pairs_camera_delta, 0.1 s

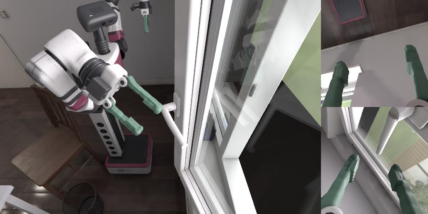R -33 22 356, 75 66 4, 62 -67 -40, 55. L -90 -531 1115, 6 71 70, 3 -71 71, 100. Camera 1675, -6 -71 -70

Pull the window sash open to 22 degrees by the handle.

R: position x=-25 y=-1 z=-2 rotation rx=-0.5 ry=+0.7 rz=+3.6 grip=+35 | L: position x=+0 y=+0 z=+0
